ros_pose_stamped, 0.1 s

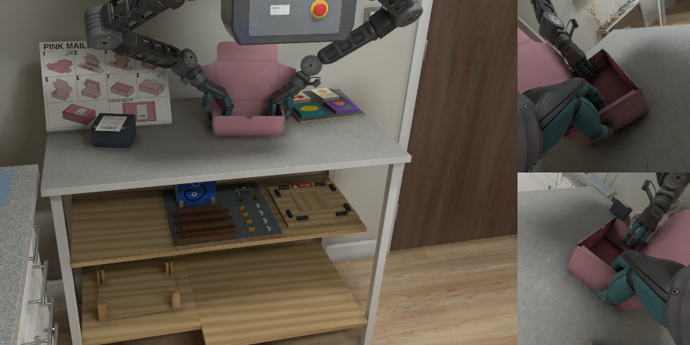R 316 -109 921, -1 0 -100, 7 100 0, 3, tips 16 39 123, 21 58 124, 5 57 123, -12 55 120. L 352 111 940, 1 -5 -100, 16 99 -5, 35, tips 16 -23 123, 21 -72 125, 4 -74 125, -12 -70 122. Base. Camera -1503 495 1732, 85 -25 -47, -26 -96 4
right_pose: {position: {x: 0.3162, y: -0.1092, z: 0.9214}, orientation: {x: -0.037, y: -0.999, z: 0.002, w: 0.003}}
right_gripper: {position: 0.0032}
right_thumb: {thumb_x: 0.0161, thumb_y: 0.0391, thumb_z: 0.1228}
right_index: {index_x: 0.0206, index_y: 0.0578, index_z: 0.1244}
right_middle: {middle_x: 0.0045, middle_y: 0.0569, middle_z: 0.1231}
right_ring: {ring_x: -0.0125, ring_y: 0.0553, ring_z: 0.1202}
left_pose: {position: {x: 0.3524, y: 0.1113, z: 0.9405}, orientation: {x: 0.079, y: 0.997, z: -0.023, w: 0.004}}
left_gripper: {position: 0.0347}
left_thumb: {thumb_x: 0.0157, thumb_y: -0.0232, thumb_z: 0.1235}
left_index: {index_x: 0.0210, index_y: -0.0718, index_z: 0.1247}
left_middle: {middle_x: 0.0037, middle_y: -0.0741, middle_z: 0.1246}
left_ring: {ring_x: -0.0125, ring_y: -0.0704, ring_z: 0.1219}
base: {forward: 0.0000, left: 0.0000, turn_left: 0.000}

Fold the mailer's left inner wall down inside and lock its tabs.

right_pose: {position: {x: 0.3153, y: -0.1107, z: 0.9174}, orientation: {x: -0.036, y: -0.999, z: 0.004, w: 0.004}}
right_gripper: {position: 0.0000}
right_thumb: {thumb_x: 0.0113, thumb_y: 0.0623, thumb_z: 0.1118}
right_index: {index_x: 0.0199, index_y: 0.0412, index_z: 0.1169}
right_middle: {middle_x: 0.0046, middle_y: 0.0488, middle_z: 0.1186}
right_ring: {ring_x: -0.0120, ring_y: 0.0518, ring_z: 0.1186}
left_pose: {position: {x: 0.3530, y: 0.1132, z: 0.9234}, orientation: {x: 0.079, y: 0.997, z: -0.002, w: 0.006}}
left_gripper: {position: 0.0176}
left_thumb: {thumb_x: 0.0154, thumb_y: -0.0275, thumb_z: 0.1227}
left_index: {index_x: 0.0207, index_y: -0.0697, index_z: 0.1244}
left_middle: {middle_x: 0.0037, middle_y: -0.0730, middle_z: 0.1247}
left_ring: {ring_x: -0.0125, ring_y: -0.0685, ring_z: 0.1209}
base: {forward: 0.0001, left: -0.0002, turn_left: 0.000}
